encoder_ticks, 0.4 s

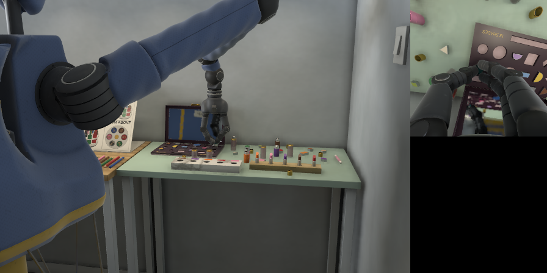R joints 119 27 -126 99 -64 23 44, 805 -156 56, 0 0 -100, -42 91 0, 0, tips 0 -12 176, 15 7 178, -15 11 178. Torso joints 488. Base. Camera -599 -966 459, 83 51 -24, 52 -86 -1
3407,2351,610,3170,1318,2304,2547,0,0,-12,176,15,7,178,-15,11,178,488,0,0,2048

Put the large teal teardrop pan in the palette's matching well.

3405,2309,604,3140,1339,2318,2376,0,0,-8,175,15,4,176,-15,7,176,488,0,0,2048
